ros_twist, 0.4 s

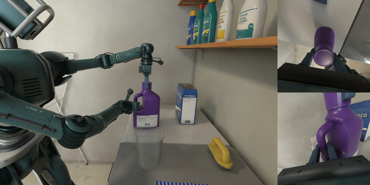R 467 327 155, 32 93 -19, 94 -33 0, 24. L 531 337 267, 0 1 -100, 4 -100 0, 57. Camera 539 -595 474, -6 96 -26, 100 6 0

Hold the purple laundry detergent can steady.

right_twist: {linear: {x: -0.004, y: 0.007, z: -0.001}, angular: {x: 0.00, y: 0.00, z: 0.00}}
right_gripper: {position: 0.000}
left_twist: {linear: {x: 0.002, y: -0.008, z: 0.000}, angular: {x: 0.00, y: 0.00, z: 0.43}}
left_gripper: {position: 0.047}
